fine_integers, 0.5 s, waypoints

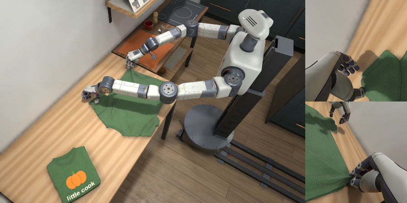R 708 139 828, 24 24 -94, 67 66 34, 0, tips 17 41 126, 24 54 126, 6 50 127, -13 47 122, -27 48 109. L 793 490 844, 13 35 -93, -93 37 0, 43, tips 15 -18 124, 21 -76 126, 4 -76 126, -12 -77 122, -28 -79 109. Base. Camera 252 1053 1917, 15 -54 -83, -93 -37 7
70769,13941,82795,11381,27432,4791,0,1732,4061,12555,2376,5388,12632,570,5041,12674,-1263,4678,12204,-2708,4842,10916,79267,48992,84385,-15794,23250,3106,4341,1519,-1784,12429,2126,-7622,12553,418,-7628,12555,-1238,-7654,12192,-2765,-7876,10906,0,0,0

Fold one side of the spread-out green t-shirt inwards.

70731,13976,82845,11468,27387,4788,0,1829,7486,10909,1920,3532,11746,509,3929,12078,-1263,4672,12205,-2746,4916,10914,79695,49085,82251,-15818,23277,3020,4367,1514,-1801,12439,2126,-7537,12551,420,-7557,12553,-1232,-7572,12189,-2764,-7828,10904,-1,1,-2
